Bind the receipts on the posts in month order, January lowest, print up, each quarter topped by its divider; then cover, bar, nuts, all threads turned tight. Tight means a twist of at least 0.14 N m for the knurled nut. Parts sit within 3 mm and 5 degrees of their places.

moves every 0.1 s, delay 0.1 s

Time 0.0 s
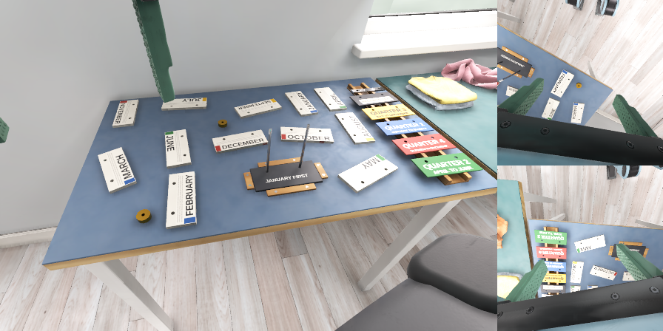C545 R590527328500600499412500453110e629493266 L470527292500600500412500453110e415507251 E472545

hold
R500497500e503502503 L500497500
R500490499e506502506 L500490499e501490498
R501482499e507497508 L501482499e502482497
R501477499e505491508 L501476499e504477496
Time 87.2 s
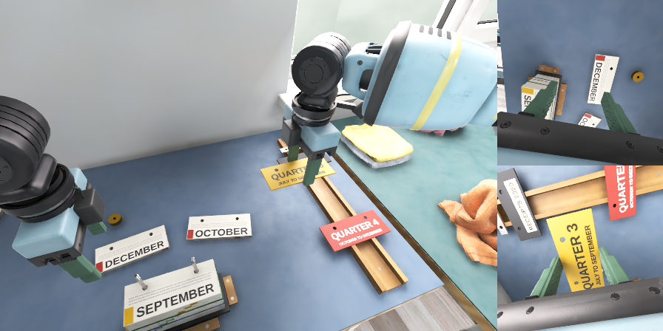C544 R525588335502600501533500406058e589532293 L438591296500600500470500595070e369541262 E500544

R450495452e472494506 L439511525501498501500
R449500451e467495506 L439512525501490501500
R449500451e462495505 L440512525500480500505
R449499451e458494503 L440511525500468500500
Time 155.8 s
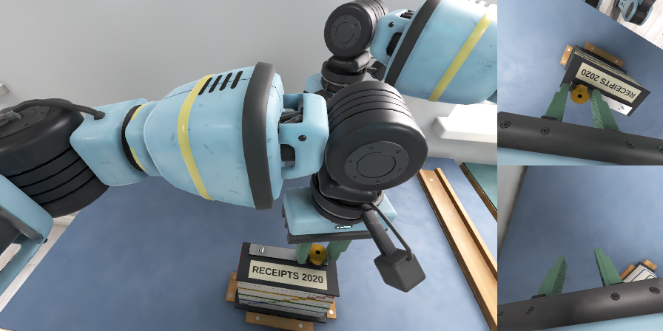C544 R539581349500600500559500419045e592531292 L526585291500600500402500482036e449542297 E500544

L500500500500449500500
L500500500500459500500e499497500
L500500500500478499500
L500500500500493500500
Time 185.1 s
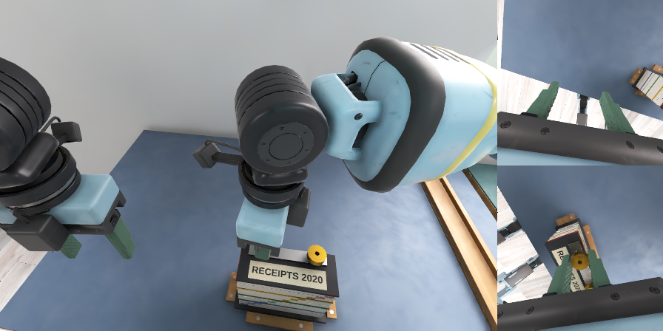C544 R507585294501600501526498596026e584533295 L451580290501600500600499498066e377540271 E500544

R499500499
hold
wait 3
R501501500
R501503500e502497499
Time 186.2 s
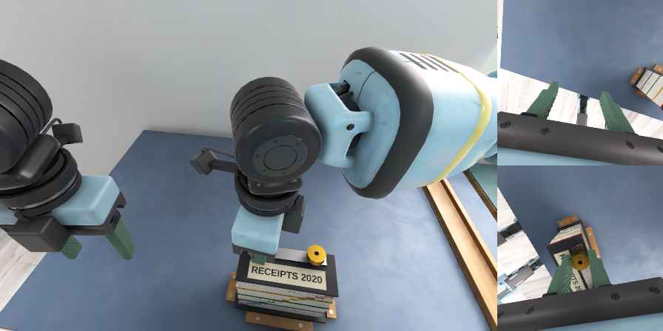C544 R506587294501600501526499596026e583533295 L451579290501600500600499498066e377540271 E500544

hold
hold
hold
hold
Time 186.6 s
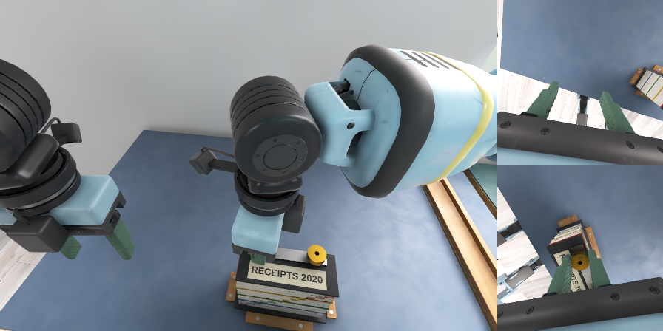C544 R506586294501600501526499596026e583532295 L451580290501600500600499498066e377540271 E500544

hold
R500500500500516500500
R500500500500534501500
R500500500500547501500
R500501499500555500500
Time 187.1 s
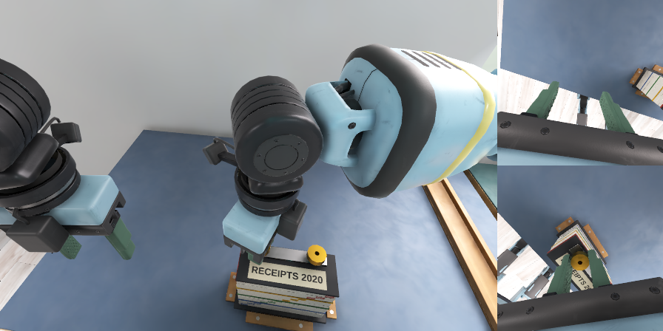C544 R506586294501600501557499582026e583532295 L451580290501600500600499498066e377540271 E500544

R500501499500558500500e499493500
R500501499499558501500
R500501500499559501500
R500501500499559501500e499494499
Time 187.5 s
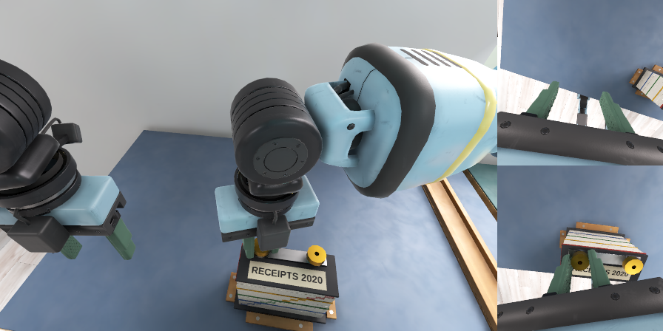C544 R506587294501600501600499509026e583530295 L451580290501600500600499498066e377540271 E500544

R500501500500559501500
R500501500500558501500e500491498
R500501500499558501500
R500501500499558500500
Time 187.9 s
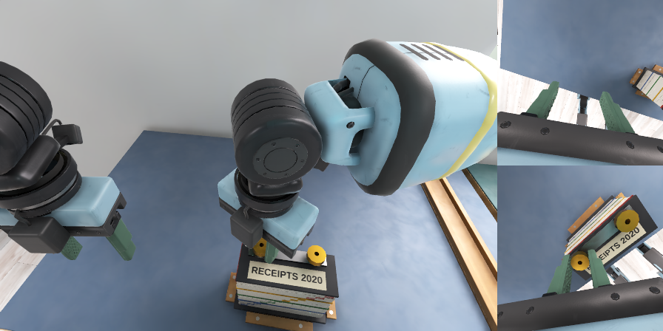C544 R506586294501600501569501428026e583527294 L451580289501600500600499498066e376540271 E500544

R500501499500558500500
R500501499500559501500e500490498
R500501499499559501500
R500501498499558501500
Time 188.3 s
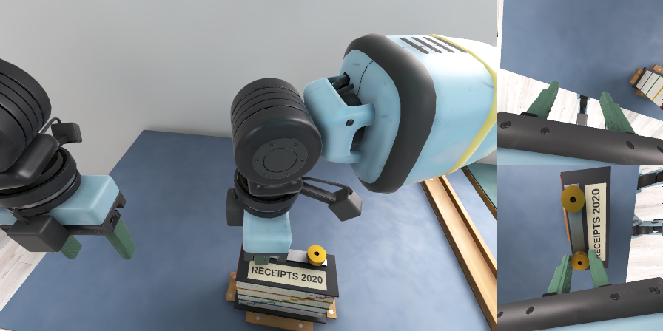C544 R506587294501600502487502401026e583524294 L451580290501600500600499498066e377541271 E500544

R500501498499558501500e498492498
R500501498499557501500
R500500498499557500500e497488497
R499500498499558501500
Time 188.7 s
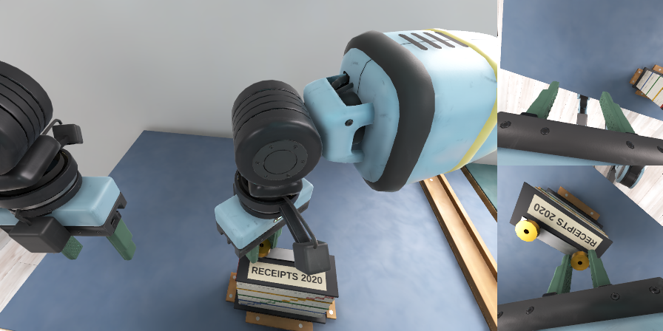C544 R506587294501600502415502447026e582521293 L451580290501600500600499498066e377540271 E500544

R499499498499558501500
R499499498499558501500e497489497
R499498498499559501500
R499498498499557501500e497488496
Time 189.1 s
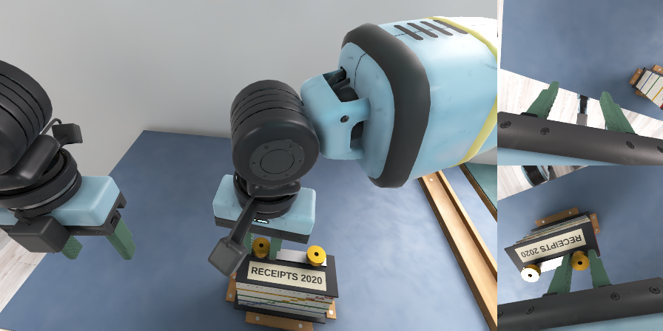C544 R506587294501600501406501533026e581516291 L451580290501600500600499498066e376541271 E500544

R499498499500550501500
R499498499500540501500
R499498499500523501500
L500500500
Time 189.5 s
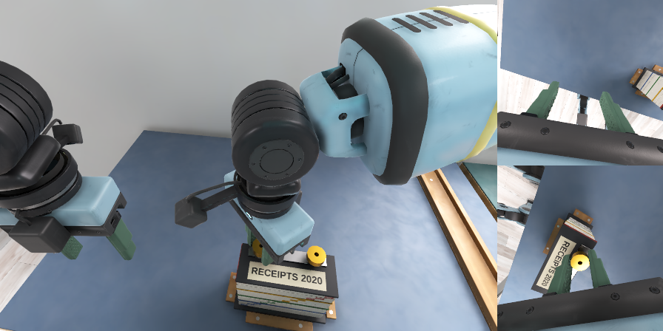C544 R506587294501600501448500585026e580512290 L451580290501600500600499498066e376540271 E500544

hold
hold
R499498499500483500510e500500500
R499498499500466500500
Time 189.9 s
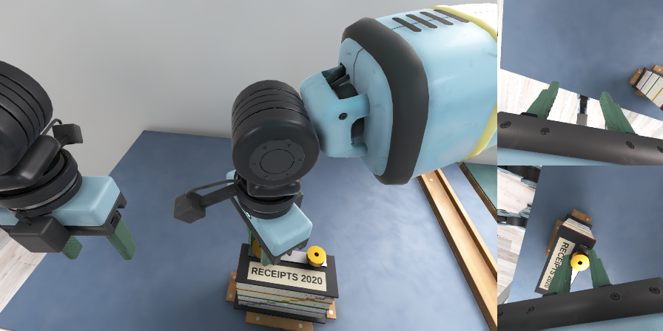C544 R506587294501600501447500585026e580512290 L451580290501600500600499498066e376540271 E500544

R499498499500454500500
R500499501500446500500e503510503
R500500501501443500500
R500500500501443500500
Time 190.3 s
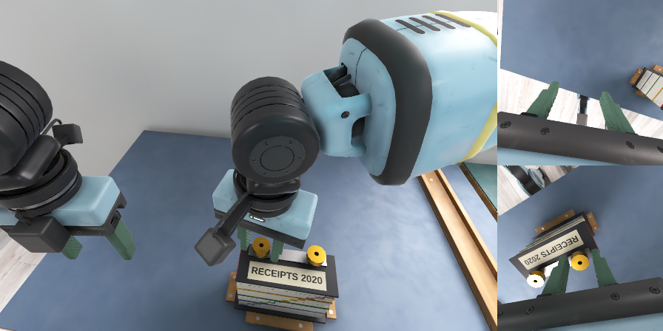C544 R506586294501600501404500528036e581515291 L451580290501600500600499498066e376540271 E500544

R500500500500442499500e502509503
R501500500500442499500
R500500500501442499500
R500501500501442499500e501511503
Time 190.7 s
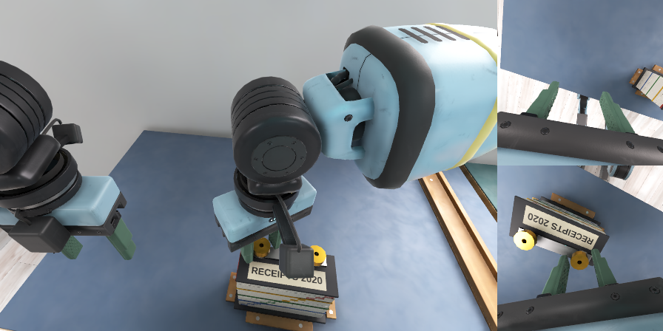C544 R506587294501600501417501444036e582519292 L451580290501600500600499498066e377540271 E500544

R500500500500443499500
R500500500500443499500e500508502
R500500501500443500500
R500500500500442500500e502506501
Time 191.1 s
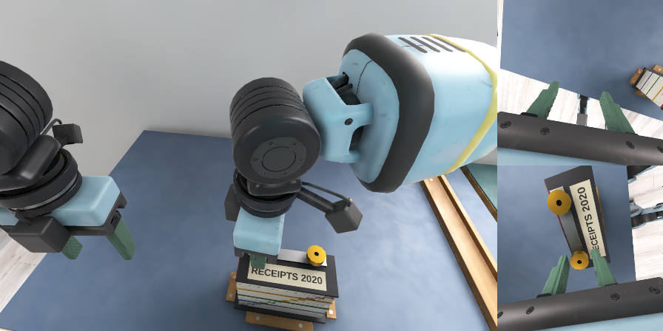C544 R506587294501600501490501400036e582524294 L451580290501600500600499498066e377540271 E500544

R501500500501443499500
R500500500501443499500
R500500500500442500500e502507501
R500500501500442500500
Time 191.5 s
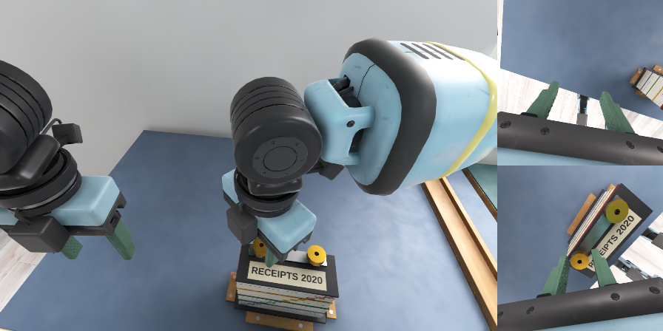C544 R506586294501600501570500429036e583528294 L451580290501600500600499498066e377540271 E500544

R500500500501442499500
R500500500501443499500e500505501
R500500500500443499500
R501500500500443499500e501504501
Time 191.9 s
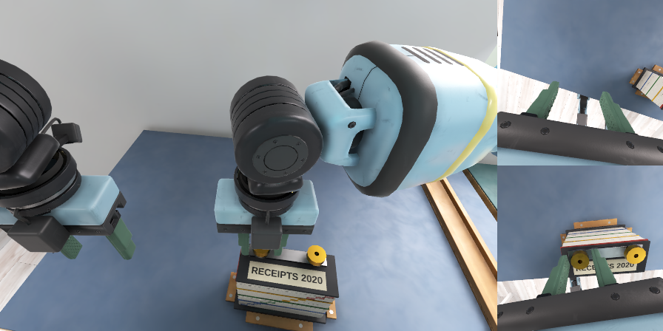C544 R506586294501600502600499509036e583530295 L451580290501600500600499498066e377540271 E500544

R501500500500443500500
R500500500500444500500e502504500
R500500500500451500500
R500501500501460500500
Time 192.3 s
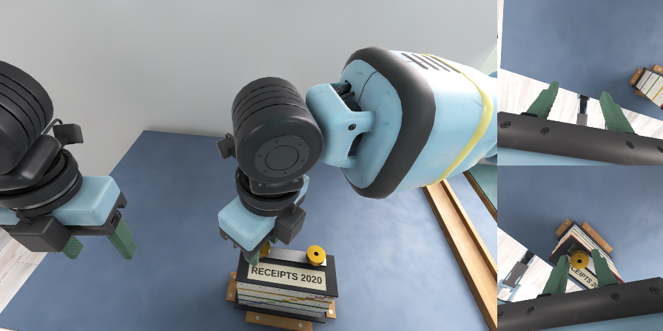C544 R506587294501600501559499581036e583534295 L451581290501600500600499498066e377541271 E500544

R500502500500478500500
R500499501500492500500
hold
R500500500
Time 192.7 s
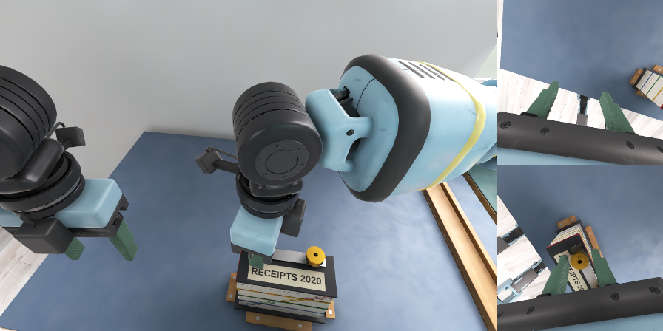C544 R506588294500600501533499594036e583535295 L451582290501600500600499498066e376541271 E500544

R500500500500504500484
R500500500500517500500
R500500500500532500500
R500500500500546500500e499496500
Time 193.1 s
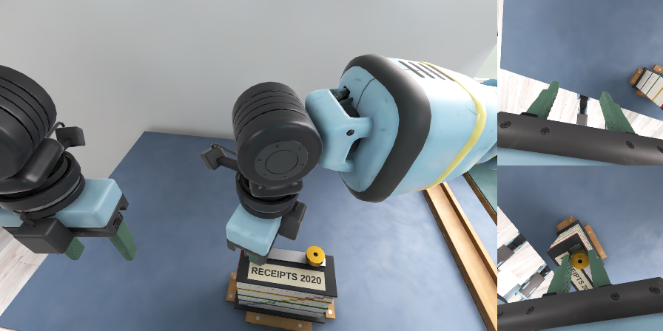C544 R506588294501600501549499587026e583535296 L451582290501600500600499498066e376541271 E500544

R500500501500554500500
R500500501499557501492e499494499
R500500501500557501500
R500500501500558501500
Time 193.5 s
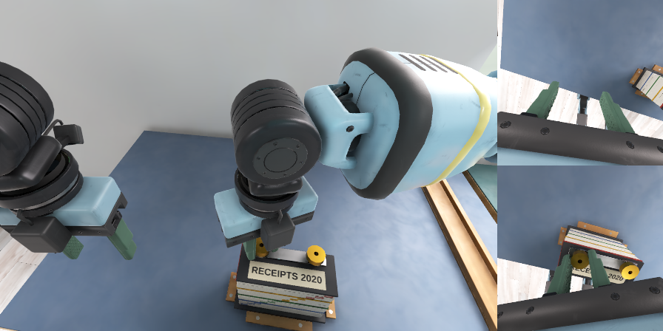C544 R506588294501600501597499523026e583533295 L451581290501600500600499498066e377541271 E500544

R500500500500557501500e502493499
R501500500500557501500
R501500500500558501500
R501500500499558501500e499495499
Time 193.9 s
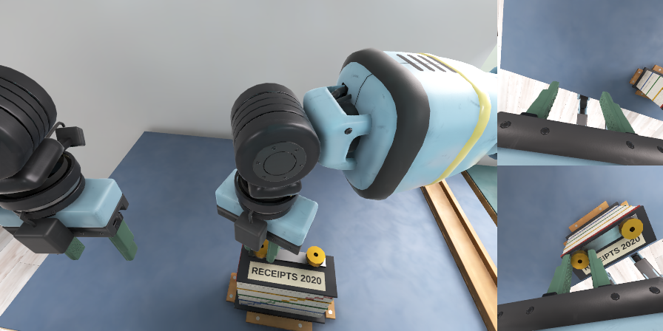C544 R506588294501600502580500440026e583531295 L451582290501600500600499498066e377541271 E500544

R501500500499557501500
R501500500500558500500e500493499
R501500500500558500500e499490498
R501500500499558500500
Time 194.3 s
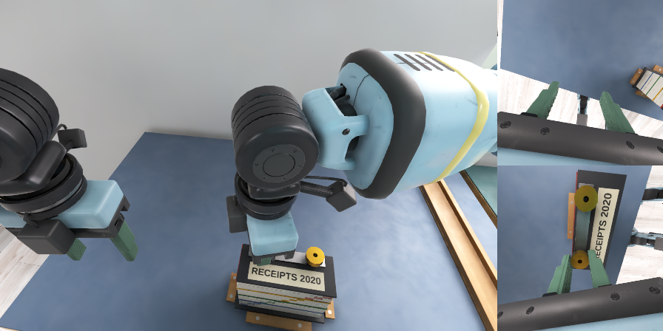C544 R506589295501600501505501400026e583529295 L451582290501600500600499498066e376541271 E500544

R501500499499558500500
R501500499500557501500e500490498
R501500499500557501500
R501500499499558501500
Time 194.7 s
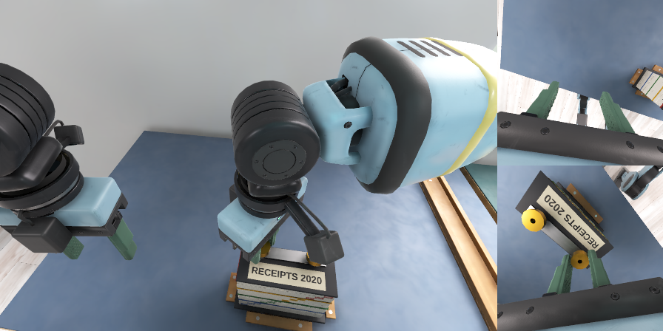C544 R506588294501600502426502432026e583525294 L451581290501600500600499498066e377541271 E500544

R500500499499557501500e499492498
R500500498499557501500
R500500498499558501500e498489497
R500500498499558501500
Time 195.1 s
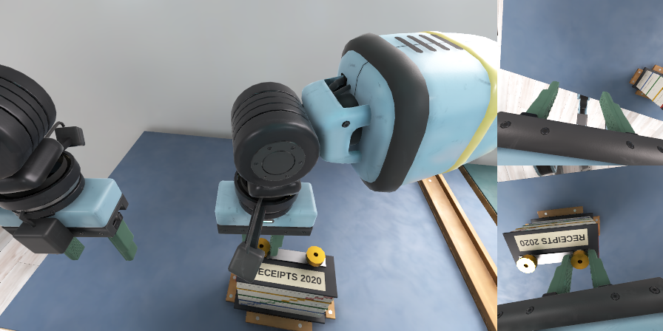C544 R506588294501600502401501514026e582521293 L451581290501600500600499498066e376541271 E500544

R500500499499556501500
R499500499499549501500
R499500499500540501500e498492498
R499500499500523501500
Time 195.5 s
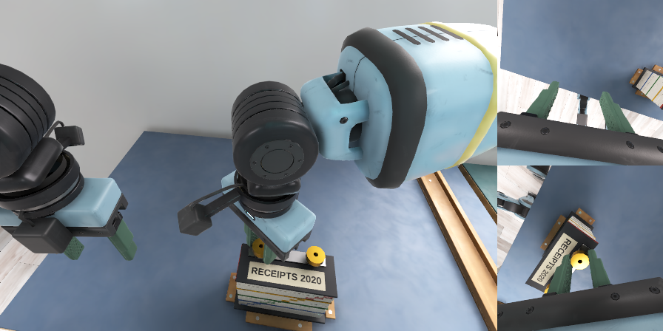C544 R506588294501600501440500580026e581518292 L451581290501600500600499498066e376541271 E500544

hold
hold
hold
R499500499500483500510
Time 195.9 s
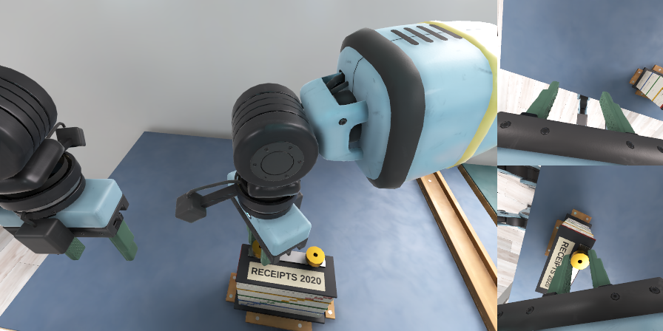C544 R506588294501600501451499587026e581516292 L451582290501600500600499498066e376541271 E500544

R499500499500465500500
R500500500500453500500e502508502
R500500501500446500500
R500500500500443500500e501508502
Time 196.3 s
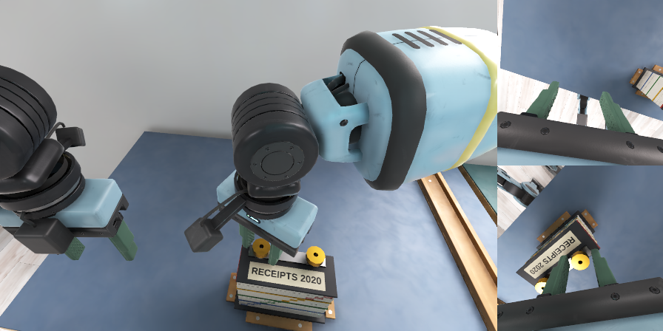C544 R506588294501600501413500549036e582519292 L451582290501600500600499498066e376541271 E500544

R500500500501442500500
R500500500501442500500
R501500500500442499500e501509502
R501500500500442499500
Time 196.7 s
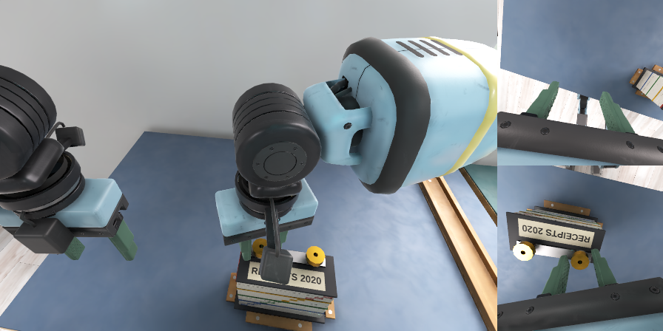C544 R506588294500600501407501463036e583523293 L451582290501600500600499498066e376541271 E500544

R500500500501443499500e500508502
R500500500501442499500
R500500500500442499500e501505501
R500501500500442500500
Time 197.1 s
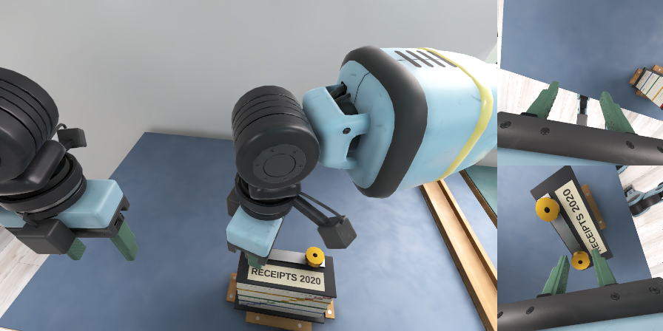C544 R506589294501600501469502405036e583527294 L451582290501600500600499498066e376541271 E500544

R500500501500442500500e500507501
R500500500500443499500
R500500500501442499500e500505501
R500500500501442500500
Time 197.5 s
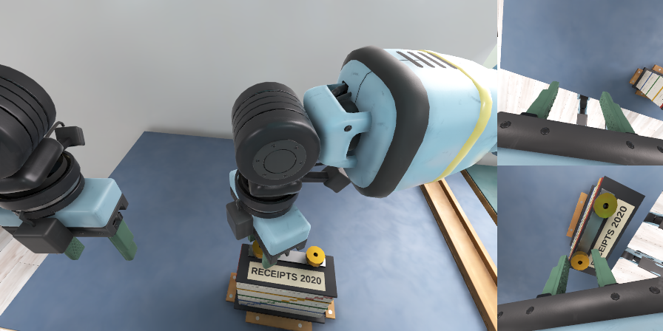C544 R506588294501600501554500416036e583530295 L451581290501600500600499498066e376541271 E500544

R500500500500442500500e500504501
R500500500500442499500
R500500501501443499500
R500500501501442500500e501504500
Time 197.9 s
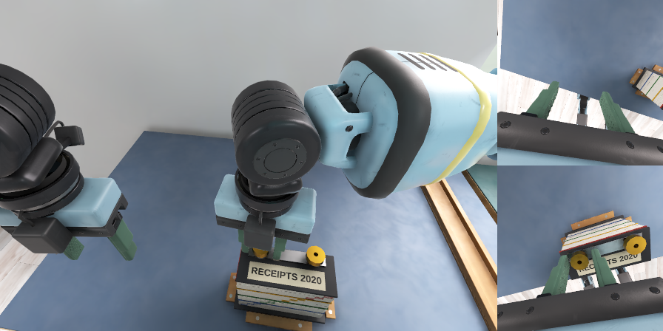C544 R506588294501600501599499489036e583532295 L451581290501600500600499498066e376541271 E500544

R500500500500443500500
R500500500500443499500
R500501500500444499500
R500500500501450500500e502501500
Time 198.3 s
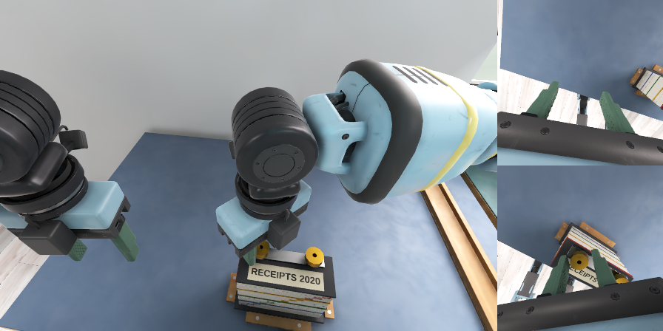C544 R506589295501600501573499569036e583536296 L451583290501600500600499498066e376542271 E500544

R501500500500460500500
R501500500500478500500
R500500500500493500500
R500500500500499500500
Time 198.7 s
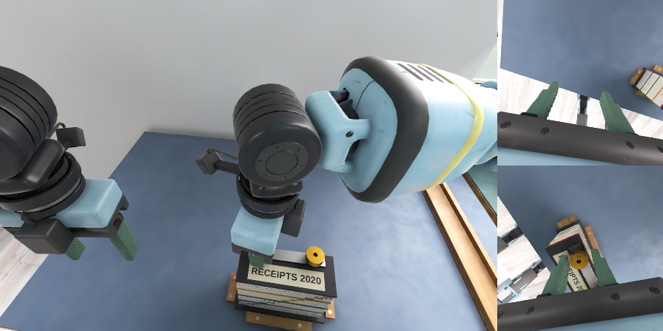C544 R506589295501600501532499595036e583536296 L451582290501600500600499498066e376541271 E500544

hold
R500500500500503500484
R500500500500517500500
R500500500500532500500
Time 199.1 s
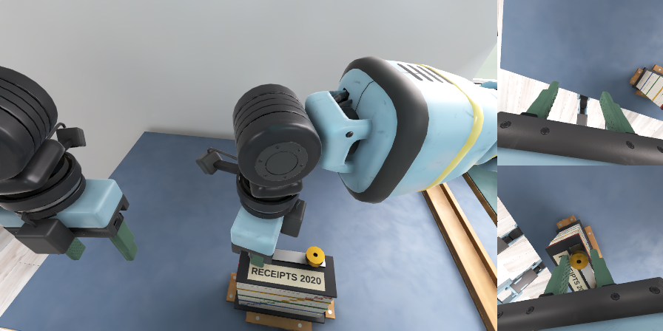C544 R506589294501600501537499593027e583536296 L451582290501600500600499498066e376541271 E500544

R500500501500545500500e499496500
R500500501500554501500
R500500501500558501492e501494499
R500500501500558501500
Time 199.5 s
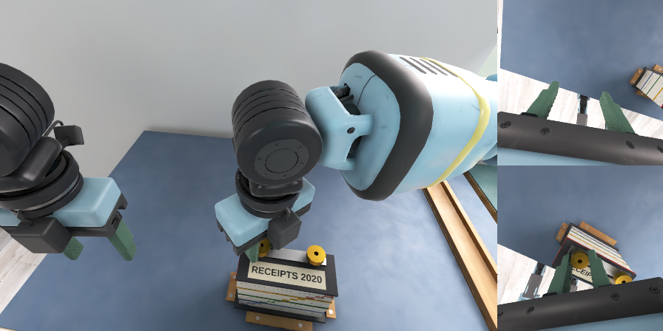C544 R506588294501600501588499547026e583534295 L451581290501600500600499498066e377541271 E500544

R500500501500558501500
R500500501500559501500e501492499
R501500501500558500500
R501500501500558501500
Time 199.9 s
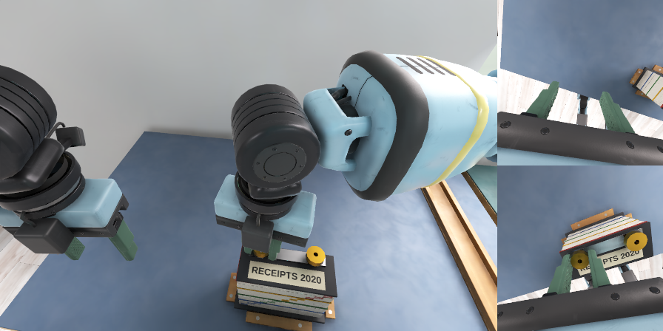C544 R506588294501600501592500461026e583532295 L451582290501600500600499498066e377541271 E500544

R501500501500559501500e501495499
R501500501499559501500
R501500500499558500500e500492499 Le500499500
R501500500500558500500
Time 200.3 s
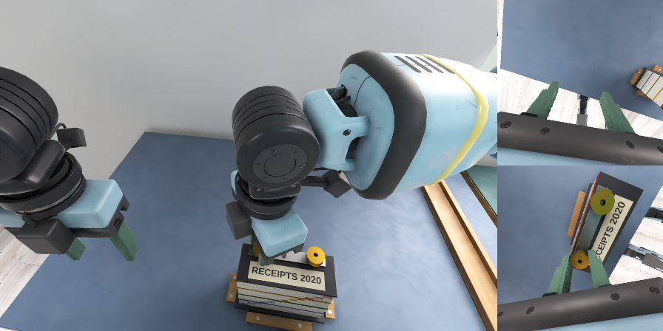C544 R506589295500600501528501404026e583530295 L451582290501600500600499498066e377541271 E500544

R501500500500558500500
R501500500499558500500e501490498
R501500499499559501500
R501500499499559501500
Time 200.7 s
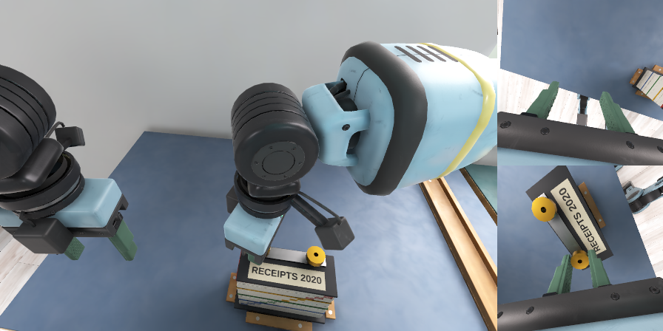C544 R506588295501600501444502417026e583526294 L451581290501600500600499498066e376540271 E500544

R501500499499557500500
R501500499499558500500e499490498
R500500498499559501500
R500500498500558501500
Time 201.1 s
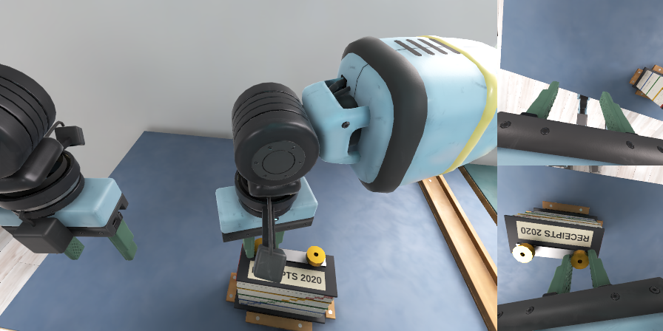C544 R506588295501600501400501490026e582523293 L451581290501600500600499498066e376541271 E500544

R500500498500558501500e498489497
R500500499499556501500
R499500499499550501500
R499500499500541501500e498492498
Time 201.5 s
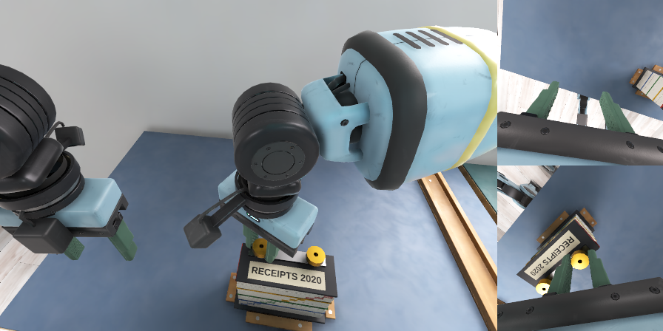C544 R506588295501600501427500569026e582519292 L451581290501600500600499498066e376541271 E500544

R499500499500523501500
hold
R499500499500501500500
hold
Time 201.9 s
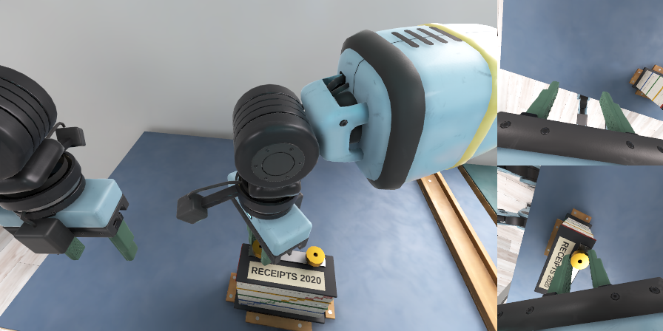C544 R506589295501600501450499587026e581517292 L451582290501600500600499498066e376541271 E500544

hold
R499500499500483500510
R499500499500465500500
R499500499500453500500e502508502
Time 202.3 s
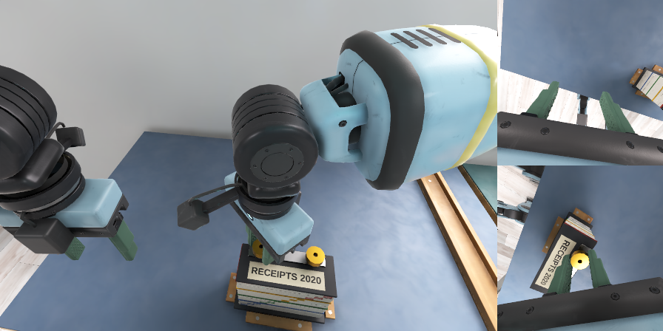C544 R506589294501600501436500577032e581517292 L451582290501600500600499498066e376541271 E500544

R500500500500446500500
R501500501500443500500e502509502
R501500501500442499500
R500500500501442499500
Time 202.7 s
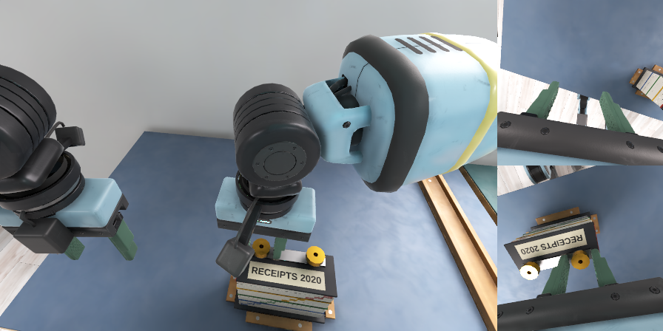C544 R506589295501600501400500506036e582521293 L451582290501600500600499498066e376541271 E500544

R500500500501442500500e501507501
R500500500500443499500
R500500500500442499500
R500500500500443499500e501508502
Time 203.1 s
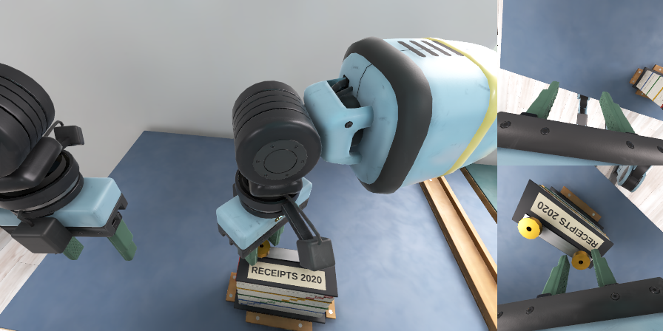C544 R506588294501600501432502427036e583524294 L451581290501600500600499498066e376540271 E500544

R500500500500443499500
R500500501501443500500e500506501
R500501500500442500500
R500500500500443499500e501505501
